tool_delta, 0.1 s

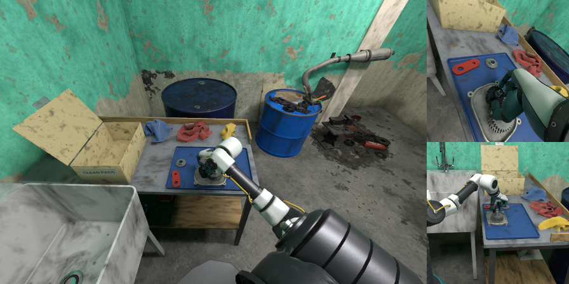R -33 616 492, -12 99 -9, -60 0 80, 19, tips 17 24 107, 17 72 107, 7 43 70, -10 41 61, -22 40 55. Base. Head -39 41. Camera 1473, 1 67 74, 100 -1 0

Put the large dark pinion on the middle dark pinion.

R504503484499501503504t499496500i499501500m500500503r500500502l500500501 B500500500
